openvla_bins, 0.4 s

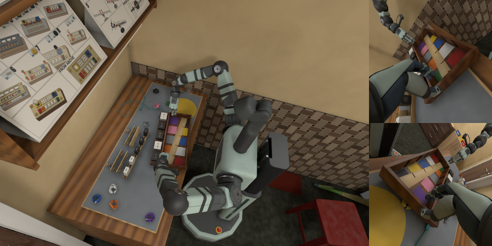R -69 -77 1442, -13 51 85, -12 84 -52, 25, tips 13 20 104, 20 58 105, 5 58 105, -9 34 55. L -109 228 1234, -10 53 84, -11 84 -53, 28, tips 12 -19 105, 20 -60 105, 5 -60 105, -8 -34 56. Base. Camera 1224, 10 -58 -81

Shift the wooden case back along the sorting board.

127 138 144 124 133 124 82 128 128 128 128 128 128 128 128 128 128 128 128 126 138 147 129 128 128 90 128 128 128 128 128 128 128 128 128 128 128 128 128 128 128
